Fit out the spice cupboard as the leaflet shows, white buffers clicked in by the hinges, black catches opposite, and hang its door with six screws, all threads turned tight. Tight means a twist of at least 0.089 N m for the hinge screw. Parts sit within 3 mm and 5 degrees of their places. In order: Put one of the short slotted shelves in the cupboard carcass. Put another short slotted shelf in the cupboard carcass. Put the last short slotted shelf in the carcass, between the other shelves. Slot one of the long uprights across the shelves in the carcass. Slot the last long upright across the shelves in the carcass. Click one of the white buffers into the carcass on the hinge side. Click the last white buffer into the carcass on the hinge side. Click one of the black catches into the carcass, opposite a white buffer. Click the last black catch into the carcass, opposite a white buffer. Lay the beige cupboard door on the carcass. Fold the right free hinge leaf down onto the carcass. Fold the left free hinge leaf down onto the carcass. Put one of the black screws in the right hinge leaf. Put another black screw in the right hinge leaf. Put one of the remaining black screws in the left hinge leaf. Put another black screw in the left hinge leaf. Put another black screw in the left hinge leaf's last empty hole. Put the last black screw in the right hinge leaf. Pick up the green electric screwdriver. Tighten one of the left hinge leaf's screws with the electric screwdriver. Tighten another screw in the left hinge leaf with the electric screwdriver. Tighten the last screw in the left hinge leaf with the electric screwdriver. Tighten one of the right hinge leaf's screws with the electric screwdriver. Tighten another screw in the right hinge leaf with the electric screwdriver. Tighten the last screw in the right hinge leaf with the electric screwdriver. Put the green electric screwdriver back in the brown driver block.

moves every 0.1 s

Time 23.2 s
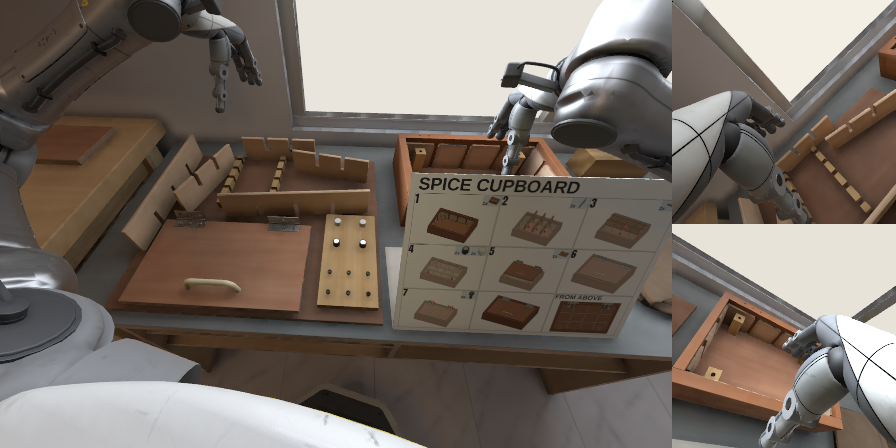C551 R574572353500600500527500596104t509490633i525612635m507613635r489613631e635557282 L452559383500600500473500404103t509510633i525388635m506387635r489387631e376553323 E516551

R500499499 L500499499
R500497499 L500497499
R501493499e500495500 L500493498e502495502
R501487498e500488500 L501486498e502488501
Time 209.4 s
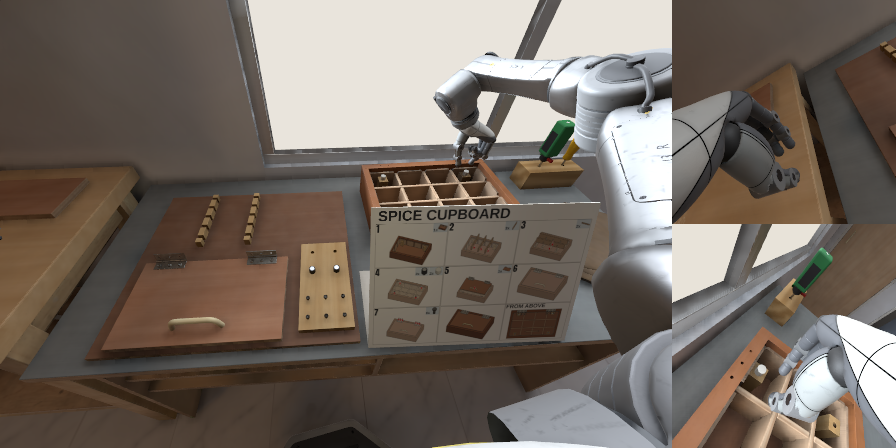C546 R594609422501600501599499516013t515530634i516572636m507546579r489544571e596533338 L341589325500600500531500405024t515470634i526430635m506430636r489456571e345568217 E487546

R455498468499491500500m500501501e505483494
R455500467499492501500m500501501e501487497
R454499466499492501500e498487498
R454500465499491501500e496491500
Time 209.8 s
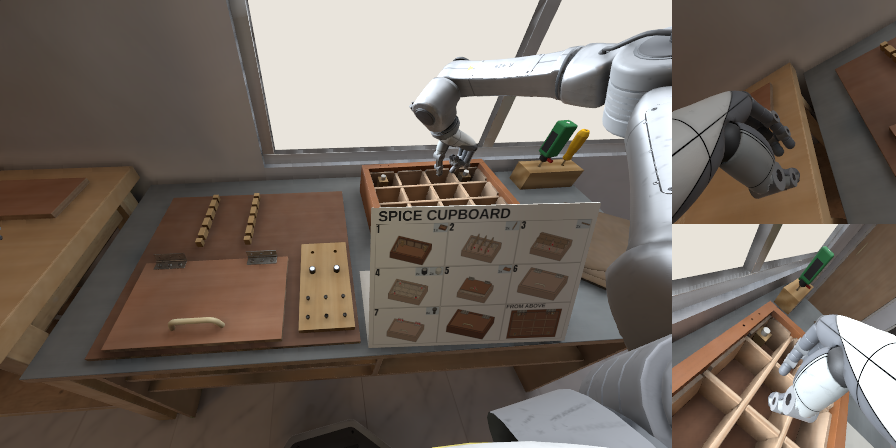C546 R576609409501600501596499528014t515530634i516572635m507547580r489544571e599526335 L341590325500600500531500405024t515470634i526430635m506430636r489456571e345568217 E487546

R454500466499491500500
R454500466499492500500
R454500467499492501500
R454500467499491501500
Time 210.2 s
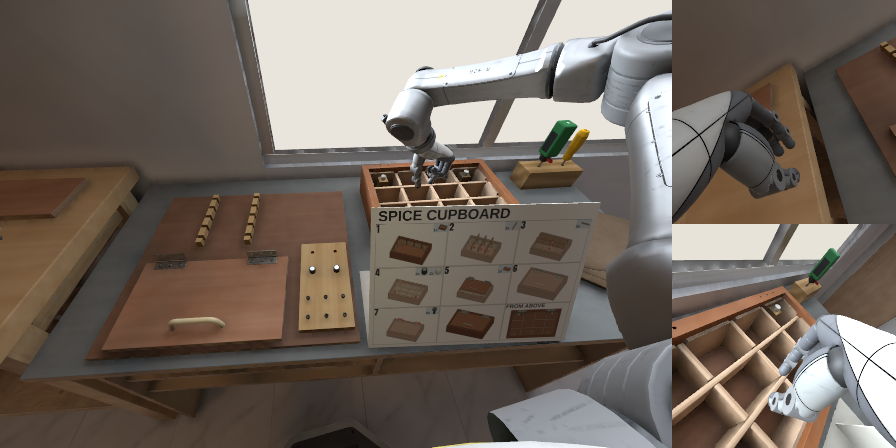C546 R557609395501600501592499539014t515530634i516572635m507547580r489544571e596523336 L341590325500600500531500405024t515470634i526430635m506430636r489456571e346568217 E487546

R454500467499491501500
R454500466499491500500
R455500466499492500500
R454500467499492500500
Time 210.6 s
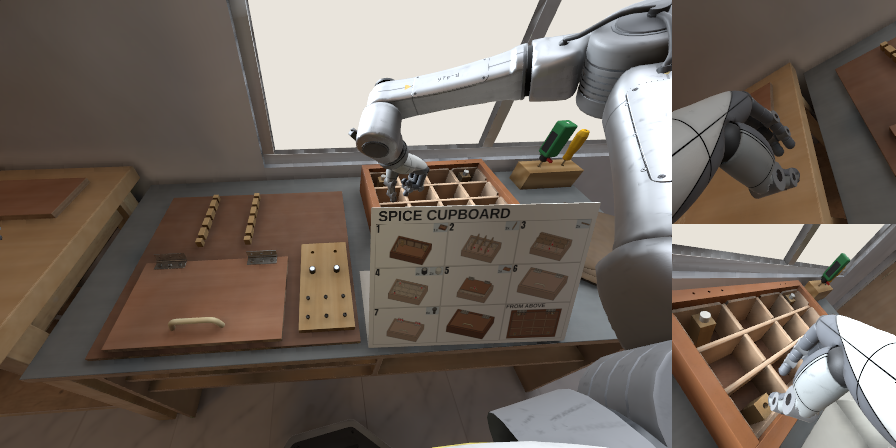C546 R538609382501600501586499551014t515530634i516572635m507547580r489544571e588522339 L341590325500600500531500405024t515470634i526430635m506430636r489456571e346568217 E487546

R455500467499491501500e469498510
R456500467499491501500
R457500467499492501500
R457501468500492500500
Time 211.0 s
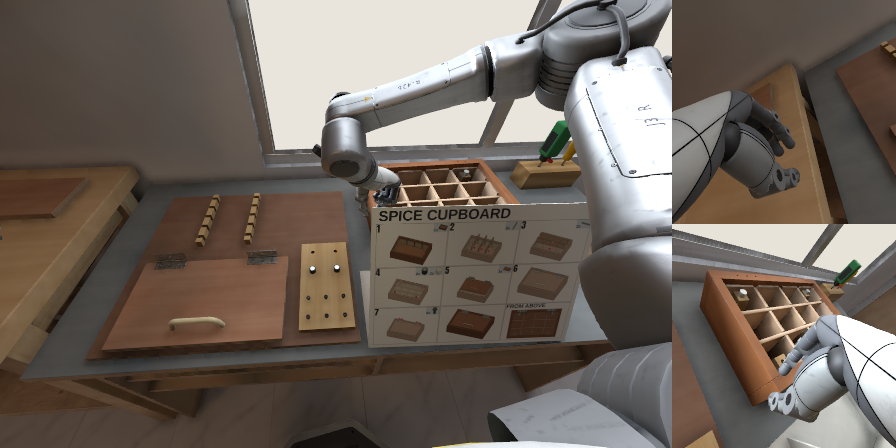C546 R520609368500600500579500561014t515530634i516572635m507547580r489544571e575521343 L341590325500600500531500405024t515470634i526430635m506430636r489456571e346568217 E487546

R458502469500492500500
R459503470500492500500
R461505470499492501500
R462508471499492501500
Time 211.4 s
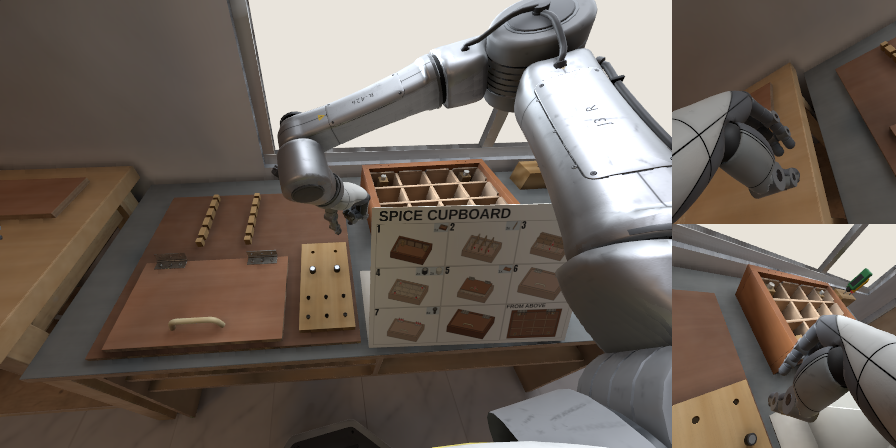C546 R502610356501600500572499570014t515530634i516572635m507547580r489544571e559522346 L341590325500600500531500405024t515470634i526430635m506430636r489456571e346567217 E487546

R465511473500493501500
R467515475500494500500
R472522479500495500500
R479526484500496501500
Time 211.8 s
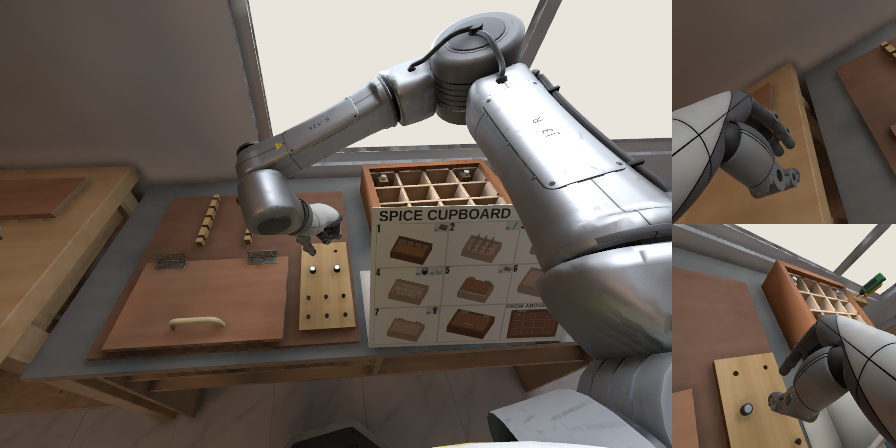C546 R488617346501600500565499576014t515530634i516572635m507547580r489544571e543528347 L341590325500600500531500405024t515470634i526430635m506430636r489456571e346567217 E487546

R490527491
R498521496500499501500
R501512498
hold
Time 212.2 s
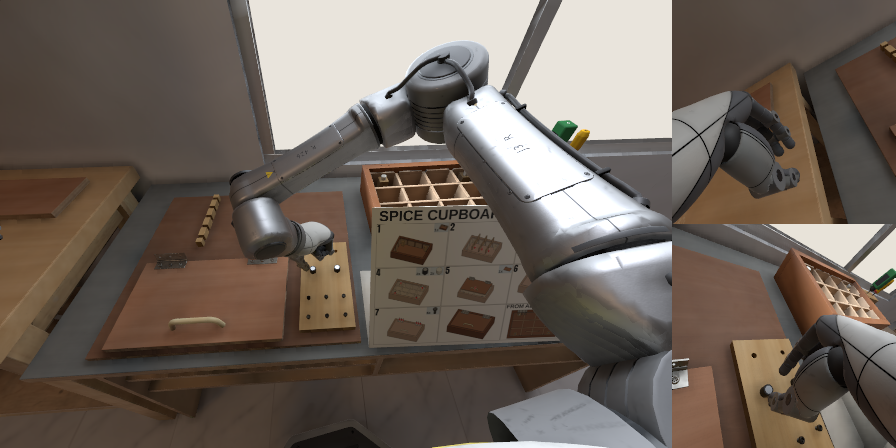C546 R485626343500600500564500577014t515530634i516572635m507547580r489544571e539534347 L341589325500600500531500405024t515470634i526430635m506430636r489456571e346567217 E487546

hold
hold
hold
hold
R502499500
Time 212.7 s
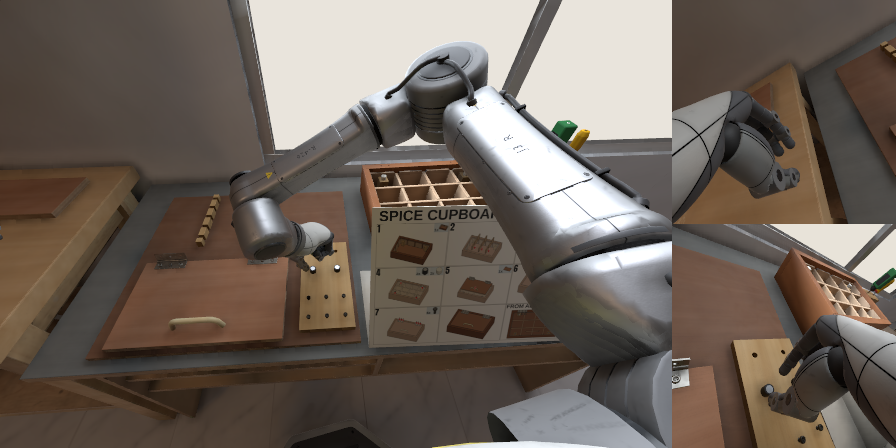C546 R485626344500600500564500577014t515530634i516572635m507547580r489544571e539534347 L341590325500600500531500405024t515470634i526430635m506430636r489456571e346567217 E487546

hold
R501499500
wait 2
R501507499
R501515499
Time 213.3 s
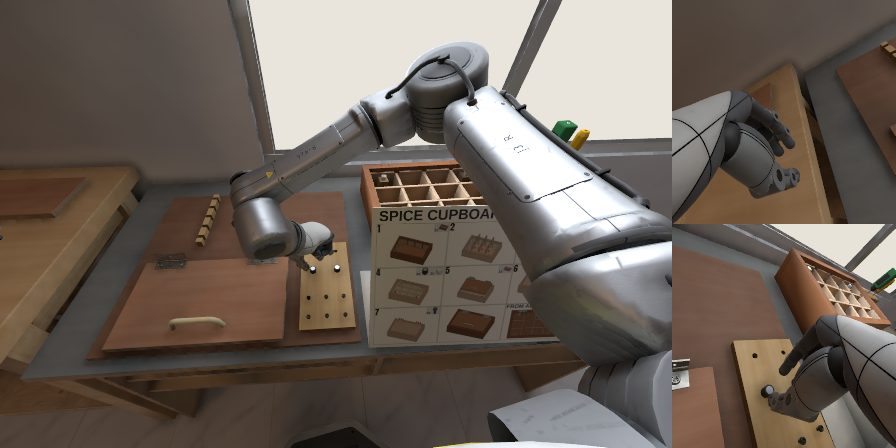C546 R485627344500600500564500577014t515530634i516572635m507547580r489544571e539535347 L341590325500600500531500405024t515470634i526430635m506430636r489456571e346567217 E487546

R501519500
R501517500
R502510499500500500500
hold
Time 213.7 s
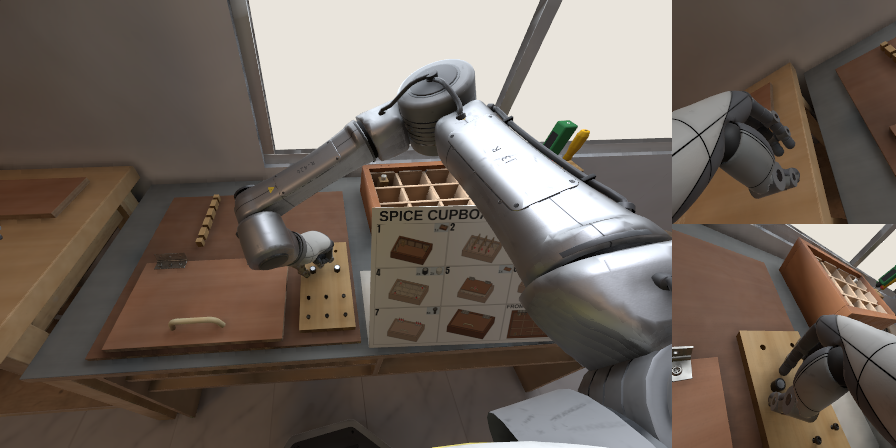C546 R485634344500600500564500577014t515530634i516572635m507547580r489544571e537540347 L341590325500600500531500405024t515470634i526430635m506430636r489456571e346567217 E487546

R501500499
hold
Rt500501500i500498500
Rt501504500i500495500
Ri500495500
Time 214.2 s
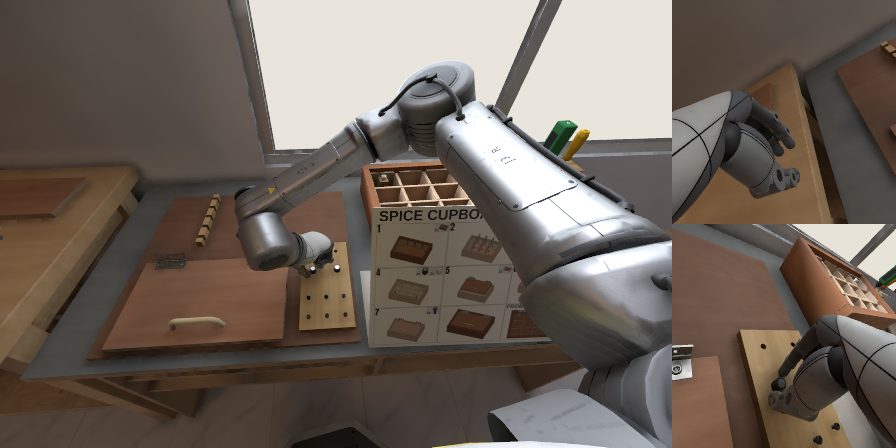C546 R485634344500600500564500577010t516532634i517569636m507547580r489544571e537540347 L341590325500600500531500405024t515470634i526430635m506430636r489456571e346567217 E487546

Ri500495500
Rt500503500i500494500
Rt500503500
Ri501494500
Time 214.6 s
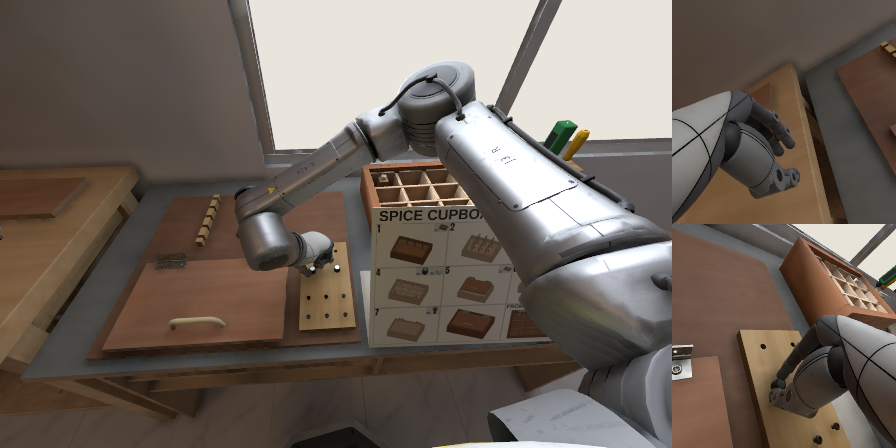C546 R485634344500600500564500577005t516534634i517564636m507547580r489544571e537540348 L341590325500600500531500405024t515470634i526430635m506430636r489456571e346567217 E487546

Rt500501500i501496499
Rt500505498i501493497m500500498r500500498
Rt501510497i502489496m500500496r500500497
R501497499t501511496r500500497
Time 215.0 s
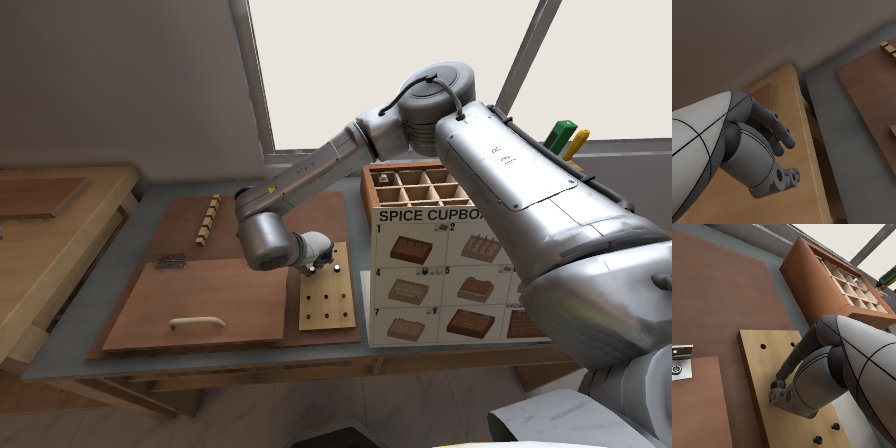C546 R485634344500600500564500577004t516535634i517562635m507547577r489544569e537540347 L341590325500600500531500405024t515470634i526430635m506430636r489456571e346567217 E487546

R502487500t501511497m500500497r500500497
R506476502500502500500t501511497i501489496m500500497r500500497
R516470508500506500500t501510497m500500497r500500497
R527470515500511500500t501510497m500500497r500500497
